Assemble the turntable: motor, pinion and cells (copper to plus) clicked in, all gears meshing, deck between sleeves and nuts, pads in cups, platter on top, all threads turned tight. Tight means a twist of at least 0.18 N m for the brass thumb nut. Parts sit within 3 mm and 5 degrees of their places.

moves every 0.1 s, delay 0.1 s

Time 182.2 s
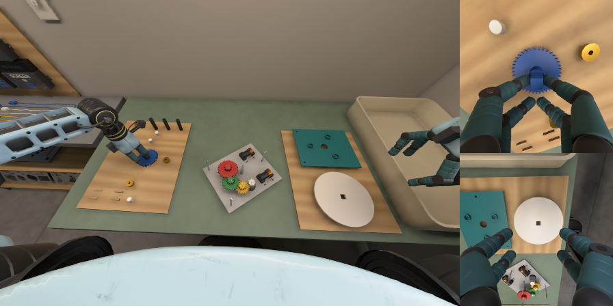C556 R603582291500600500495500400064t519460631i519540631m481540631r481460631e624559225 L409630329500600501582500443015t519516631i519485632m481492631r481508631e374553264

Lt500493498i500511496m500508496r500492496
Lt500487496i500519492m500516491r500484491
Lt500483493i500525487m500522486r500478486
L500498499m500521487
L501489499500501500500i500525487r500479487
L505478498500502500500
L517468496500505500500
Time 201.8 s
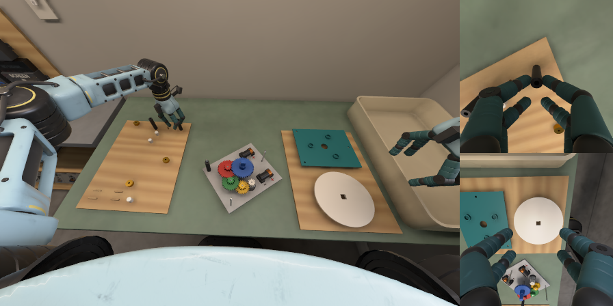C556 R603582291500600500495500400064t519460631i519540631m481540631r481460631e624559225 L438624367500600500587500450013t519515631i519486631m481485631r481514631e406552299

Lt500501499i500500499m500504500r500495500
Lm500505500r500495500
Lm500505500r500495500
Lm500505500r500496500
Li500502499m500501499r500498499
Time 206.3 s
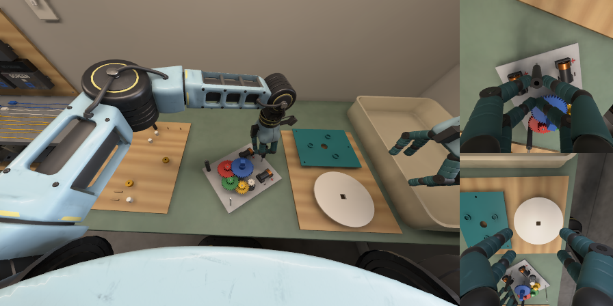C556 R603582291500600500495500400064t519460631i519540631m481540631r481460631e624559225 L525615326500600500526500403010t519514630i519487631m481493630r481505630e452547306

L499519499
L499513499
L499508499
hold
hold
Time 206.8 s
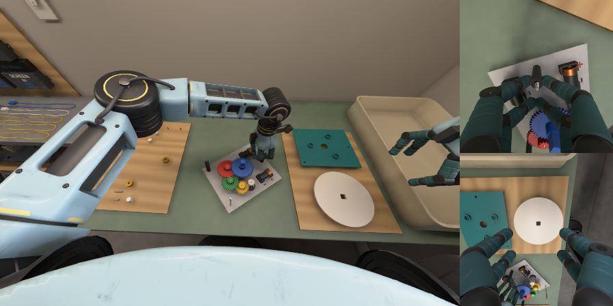C556 R603582291500600500495500400064t519460631i519540631m481540631r481460631e624559225 L525623326500600500526500403010t519514630i519487631m481493630r481505630e452551306

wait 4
L498499499
hold
hold
hold
Lt500497499i500504498m500504498r500496498
Lt501500500i500499500m500499500r500499500
Lt500502500i500498500m500498500r500502500
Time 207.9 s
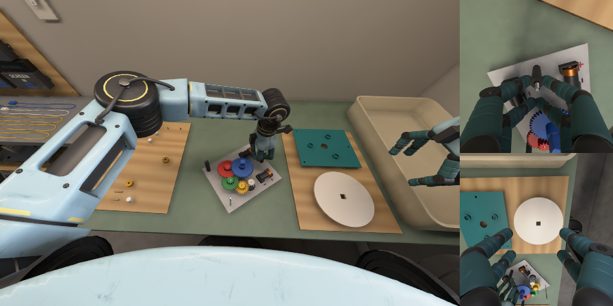C556 R603582291500600500495500400064t519460631i519540631m481540631r481460631e624559225 L524623326500600500526500403011t519514631i519487631m481493630r481506630e452551306

Lt500504500i500496500m500496500r500504500
Lt499507500i500494500m500490500r500512500
Li500496500r500512500
Lt500501500m500492500
hold
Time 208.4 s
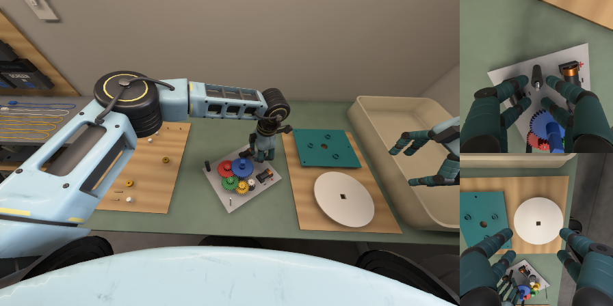C556 R603582291500600500495500400064t519460631i519540631m481540631r481460631e624559225 L524623326500600500526500403024t518521631i519481631m481484631r481516631e452551306

hold
hold
L498493499
L497482499
L490472502500498500500t500502500i500498500m500498500r500502500
L479466506500494500500
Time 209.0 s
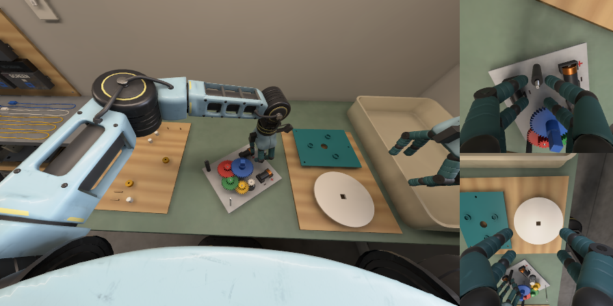C556 R603582291500600500495500400064t519460631i519540631m481540631r481460631e624559225 L524621326500600500526500403022t519519631i519481631m481481631r481519631e452550306

L463466511500490500500
L448470516500486500500
L437477520500483500500
L431484522500481500500e445488495
L429489522499480501500e446491491
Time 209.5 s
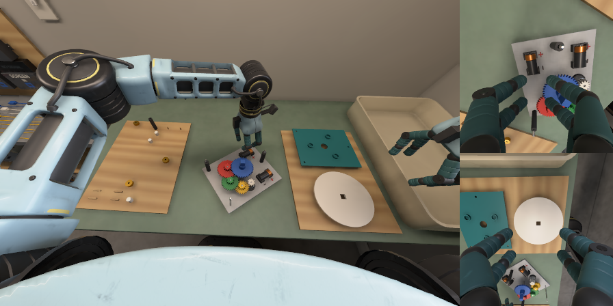C556 R603582291500600500495500400064t519460631i519540631m481540631r481460631e624559225 L509608332501600501540500409026t519521631i519479631m481479631r481521631e436543307

L428493522499480501500e450494489
L428497523499480501500
L428500523500480501500
L428501523500480501500
L428502523500481501500
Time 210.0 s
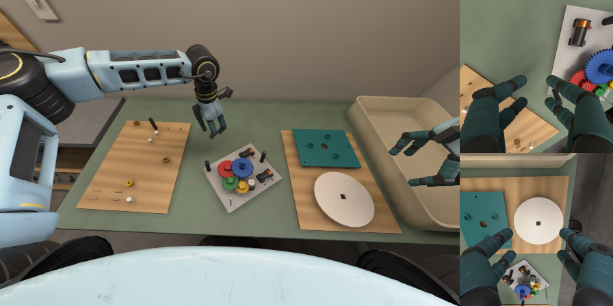C556 R603582291500600500495500400064t519460631i519540631m481540631r481460631e624559225 L479606342501600500565499424026t519521631i519479631m481479631r481521631e413541302

L429504524500481500500
L429506524500481500500
L430507524500480501500e477504485
L430508523500480501500
L430508524500480501500
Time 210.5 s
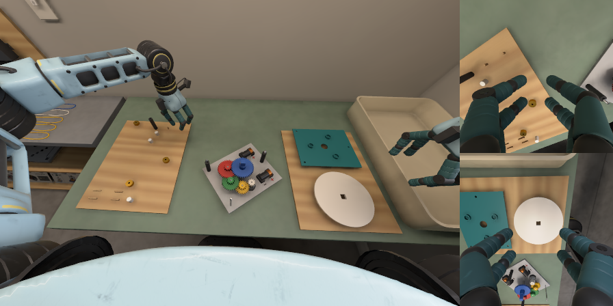C556 R603582291500600500495500400064t519460631i519540631m481540631r481460631e624559225 L448607353501600500584499446026t519521631i519479631m481479631r481521631e399543294

L430510524500480501500
L433511523500481501500
L438512521501483501500
L448513518501486501500
L461512514501489501500
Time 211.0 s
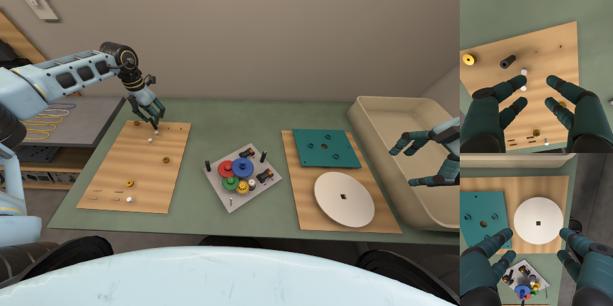C556 R603582291500600500495500400064t519460631i519540631m481540631r481460631e624559225 L419612363501600499596499473026t519521631i519479631m481479631r481521631e395547291

L476509508
L489505504501497500500
hold
hold
hold
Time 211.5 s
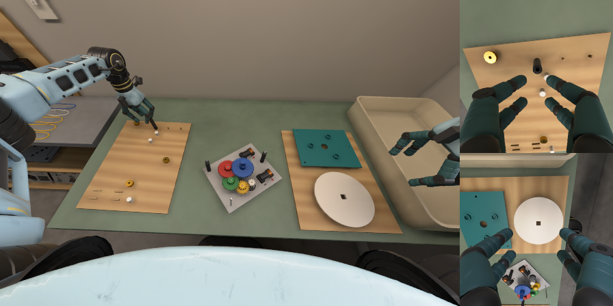C556 R603582291500600500495500400064t519460631i519540631m481540631r481460631e624559225 L409616367501600500598499483026t519521631i519479631m481479631r481521631e395549292

hold
hold
L501499499
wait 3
L501504501
L502510503
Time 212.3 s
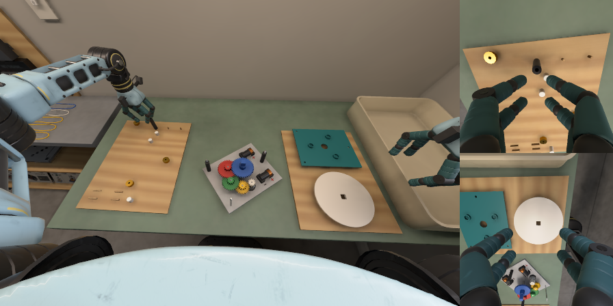C556 R603582291500600500495500400064t519460631i519540631m481540631r481460631e624559225 L409616367501600500598499483026t519521631i519479631m481479631r481521631e395549292

L501516503
L500520502
L500519500t500497499i500505498m500505499r500495499
L500515499t500496500i500504500m500504500r500496500
L500509498
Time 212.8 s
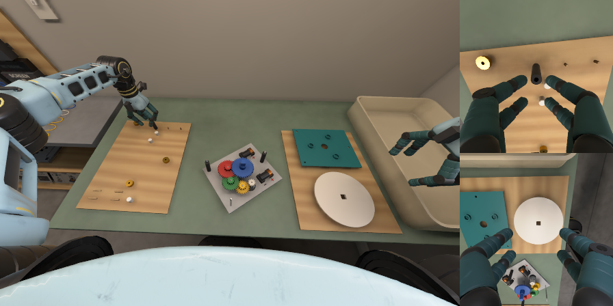C556 R603582291500600500495500400064t519460631i519540631m481540631r481460631e624559225 L410623369501600500598499483023t519520630i519481630m481481630r481519630e397552294

Lt500497501i500503501m500503501r500497501
Lt500496501i500504501m500503501r500497501
Lt500496500i500504500m500504500r500496500
Lt500495500i500505500m500505500r500495500
Lt500499500i500501500m500505500r500495500
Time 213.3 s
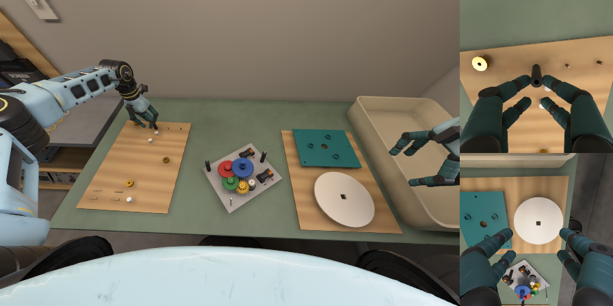C556 R603582291500600500495500400064t519460631i519540631m481540631r481460631e624559225 L410624368501600500598499483013t519515631i519485631m481485631r481514631e397553294

Lm500505500r500495500
Lm500505500r500495500
Lm500505500r500495500
Lm500505500r500495500
Lt500497499i500504499m500502499r500498499
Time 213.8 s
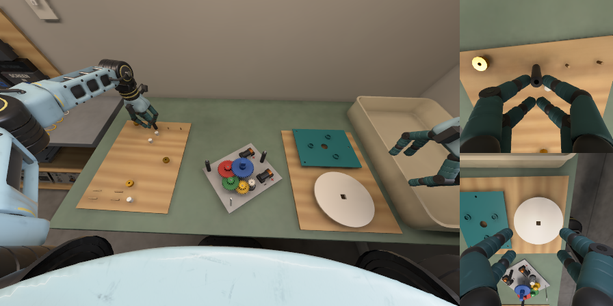C556 R603582291500600500495500400064t519460631i519540631m481540631r481460631e624559225 L410624368501600500598499483014t519515632i519485632m481492631r481507631e397553294

Lt500494498i500509497m500506497r500494497
Lt500495498i500508497m500504497r500496497
L500498499t500495498m500504498r500496498
L500489499m500504498r500496498
L500479498i500508497
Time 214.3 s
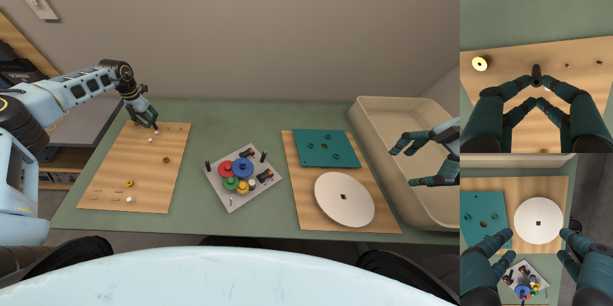C556 R603582291500600500495500400064t519460631i519540631m481540631r481460631e624559225 L410624368501600500598499483011t519513631i519486631m481493630r481506630e397553294

L504475493500503500500m500505498r500495498
L511477487500507500500e492485493
L522480475500513500500
L533483464500519500500t500494499i500509497m500506498r500494498
L541484454499524500500t500494498i500510496m500507497r500493497
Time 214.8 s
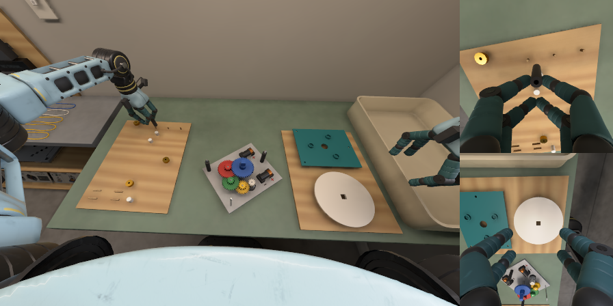C556 R603582291500600500495500400064t519460631i519540631m481540631r481460631e624559225 L414615363500600501596500473011t519513631i519486631m481493630r481506630e394548291

L546485449499528500500t500493498i500511496r500492497
L549486447499529500500t500493497i500512495m500508496r500492496
L550487446499530500500
L551488446499530499500
L551489447499530499500
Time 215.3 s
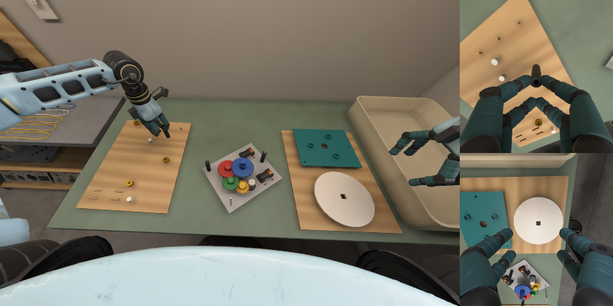C556 R603582291500600500495500400064t519460631i519540631m481540631r481460631e624559225 L435609342499600501577501437010t519513631i519486631m481494630r481506630e387544283

L551489447499530499500e504492503
L551489447499530499500e510489508
L552490447499530499500e513490512
L553491447499530500500e518490517
L553491448499530500500e525491522
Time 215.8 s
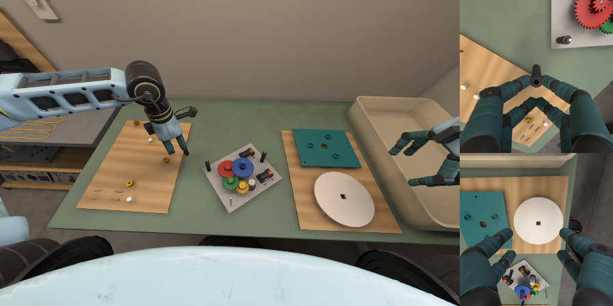C556 R603582291500600500495500400064t519460631i519540631m481540631r481460631e624559225 L457604320500600501542501409010t519513631i519486631m481494630r481506630e388541284

L553491448499530499500e531488524
L554492448499530499500
L554493448499530499500
L552495450499528499500
L548497455499526499500
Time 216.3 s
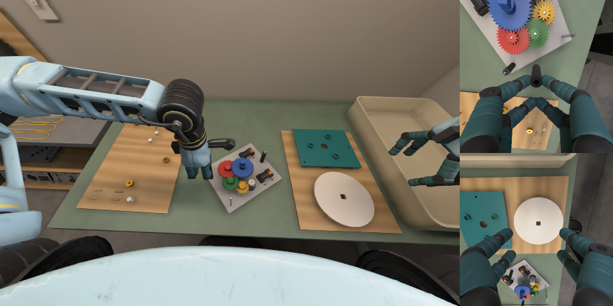C556 R603582291500600500495500400064t519460631i519540631m481540631r481460631e624559225 L480601298499600501499501400010t519513631i519486631m481494630r481506630e402536295

L538500464499520499500
L527502473499515499500
L515502484
hold
L501500497500501499500
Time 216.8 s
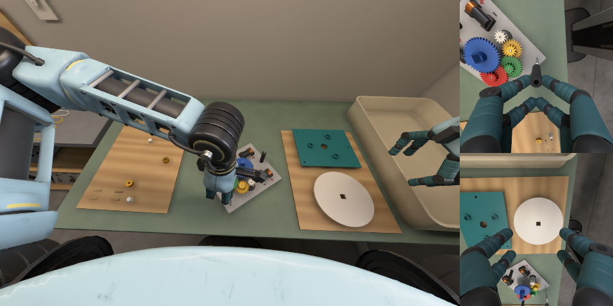C556 R603582291500600500495500400064t519460631i519540631m481540631r481460631e624559225 L493601285500600500475500403010t519513631i519486631m481494630r481506630e419534302

hold
hold
L499502499
L499505499
L499506499
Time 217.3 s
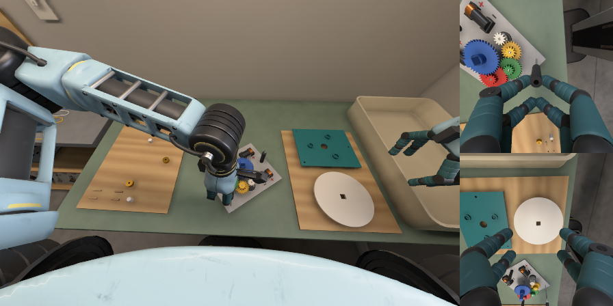C556 R603582291500600500495500400064t519460631i519540631m481540631r481460631e624559225 L493602285500600500475500403010t519513631i519486631m481494630r481506630e419534302

L499507499
L499512499e502502501
L499519499
L499523499
L499525499
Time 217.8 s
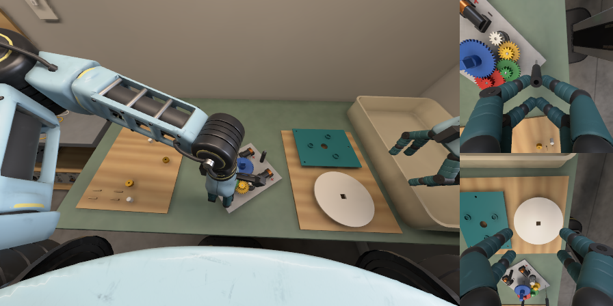C556 R603582291500600500495500400064t519460631i519540631m481540631r481460631e624559226 L493607285500600500475500403010t519513631i519486631m481494630r481506630e420535303

L499526499
L499527499
L499526499
L499524499
L499519499
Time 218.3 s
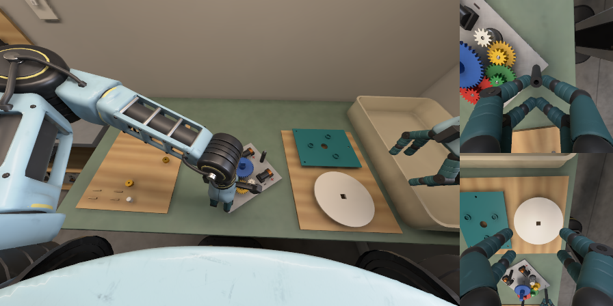C556 R603582291500600500495500400064t519460631i519540631m481540631r481460631e624559226 L493619285500600500475500403010t519513631i519486631m481494630r481506630e422541305

L499514499
L499508499
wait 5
L498500499
hold
hold
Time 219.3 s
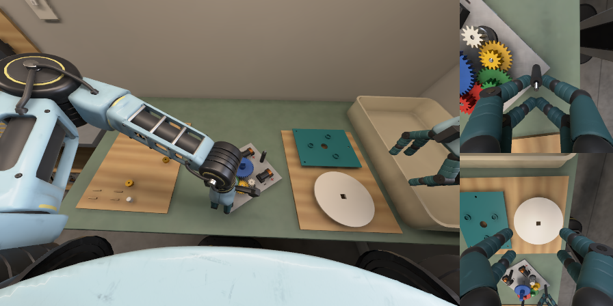C556 R603582291500600500495500400064t519460631i519540631m481540631r481460631e624559226 L493623285500600500475500403010t519513631i519486631m481494630r481506630e423544305

hold
Lt500495498i500509497m500506497r500494497
Lt500498499i500503499m500502499r500498499
Lt500501500i500499500m500499500r500501500
Lt500503500i500497500m500497500r500503500
Lt500505500i500495500m500495500r500505500
Lt500508500i500493500m500489501r500511501
Lt500504500i500497500
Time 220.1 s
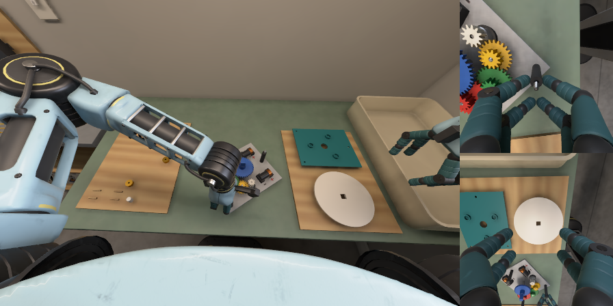C556 R603582291500600500495500400064t519460631i519540631m481540631r481460631e624559226 L493623285500600500475500403017t519516631i519483631m481491630r481509630e423544305

Lt500501500r500508500
Lr500504500
Lm500498500
L499497500
L499488500
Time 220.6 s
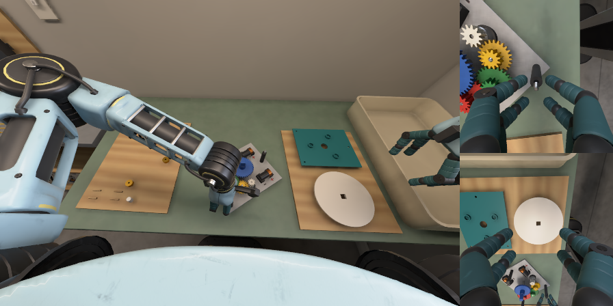C556 R603582291500600500495500400064t519460631i519540631m481540631r481460631e624559226 L493623285500600500475500403024t519520631i519480631m481481631r481519631e423544305

L499477501500497500500t500506500i500495500m500494500r500506500
L499466506500489500500t500517500i500483500m500482500r500518500
L500461513500479500500t500519500i500481500m500480500r500520500e491480494
L501463522500466500500e493479493
L503469530500455500500
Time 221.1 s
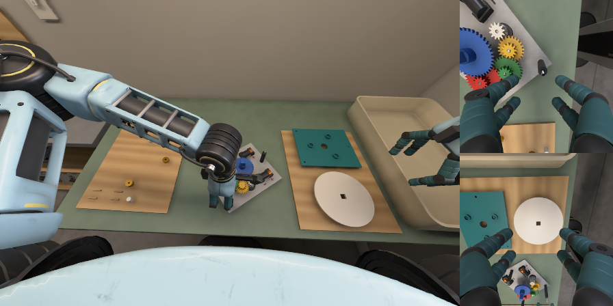C556 R603582291500600500495500400064t519460631i519540631m481540631r481460631e624559226 L493612288500600500490500400055t519536631i519465632m481465632r481535631e420539304

L505478535500447500500
L506487537500444500500
L507495536500446500500
L506502533500451500500
L505507526501461500500
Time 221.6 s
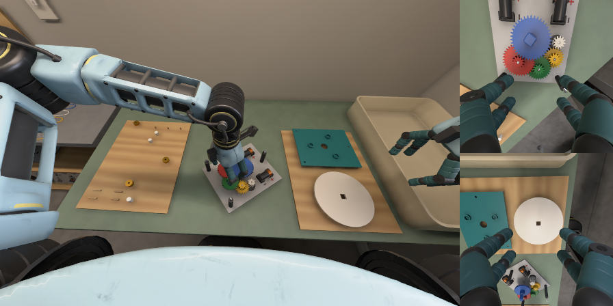C556 R603582291500600500495500400064t519460631i519540631m481540631r481460631e624559225 L496605303500600499563499422063t519540631i519461631m481460631r481540631e420534302

L503509518501473500500
L502507510501485500500
hold
hold
hold
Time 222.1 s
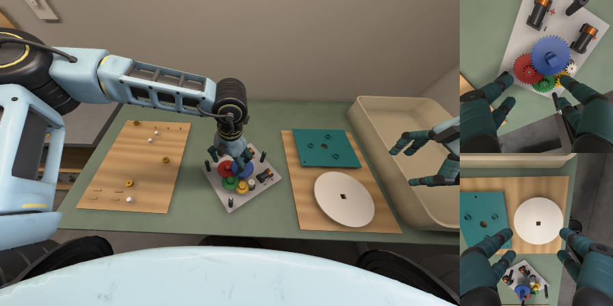C556 R603582291500600500495500400064t519460631i519540631m481540631r481460631e624559225 L497607310500600500584500446063t519540631i519461631m481460631r481540631e423536303

hold
B500497500
B499489500
B498477500
B497466501
B496456501
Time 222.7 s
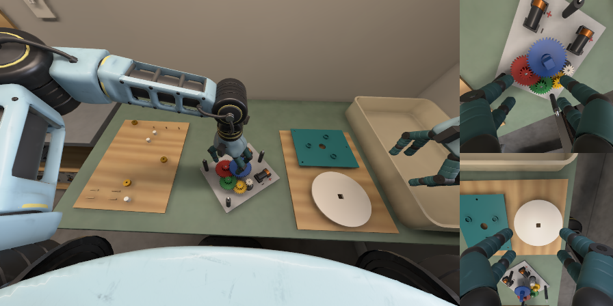C556 R604581291501600500495500400064t519460631i519540631m481540631r481460631e626559225 L498607310501600500584499446063t519540631i519461631m481460631r481540631e425536303

B495449501
B494444501
B494443501
B495444501
B495449500
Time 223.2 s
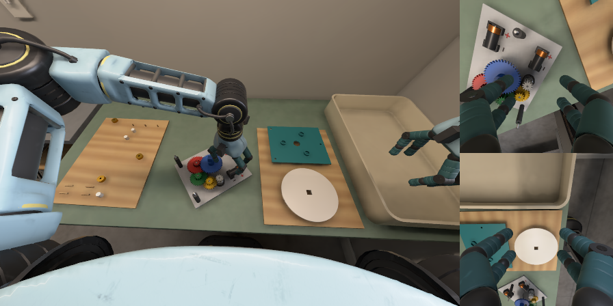C556 R603582291500600500495500400064t519460631i519540631m481540631r481460631e624559225 L497607310500600500584500446063t519540631i519461631m481460631r481540631e423536303

B496455500
B496464501
B498474501
B499486500
hold
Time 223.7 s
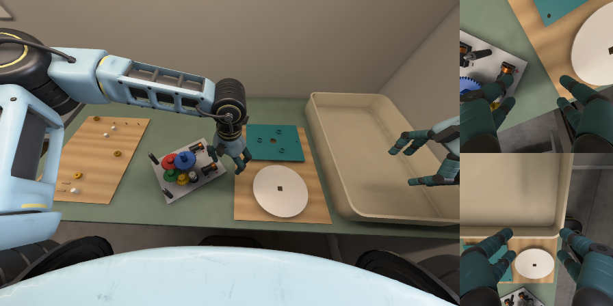C556 R602582292500600500495500400064t519460631i519540631m481540631r481460631e622559226 L496607310500600500584500446063t519540631i519461631m481460631r481540631e421536303

hold
hold
hold
hold
hold
